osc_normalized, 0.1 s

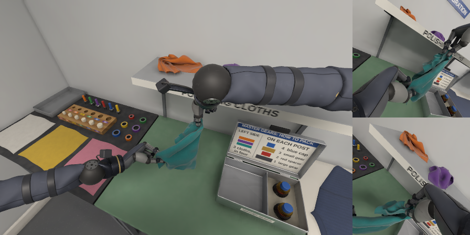R 497 -72 373, 0 0 -100, 98 -18 0, 1, tips 14 34 126, 23 49 125, 8 51 127, -11 43 56, -22 42 51. L 440 52 233, -11 -92 -37, -99 13 -3, 0, tips 13 -41 125, 24 -47 125, 5 -49 126, -10 -43 56, -22 -42 51. Head 0 43. Camera 133 0 721, 73 0 -68, 0 -100 0

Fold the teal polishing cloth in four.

[-0.006, -0.011, -0.016, 0.012, 0.001, 0.047, 1.00, 0.000, 0.000, 0.000, 0.000, 0.000, 0.000, 0.000, 0.000, 0.000, 0.000, 0.000, 0.000, 0.000, 0.000, 0.000, 0.008, 0.027, 0.026, 0.048, -0.012, -0.050, 1.00, 0.000, 0.000, 0.000, 0.000, 0.000, 0.000, 0.000, 0.000, 0.000, 0.000, 0.000, 0.000, 0.000, 0.000, 0.000, 0.000, 0.000]
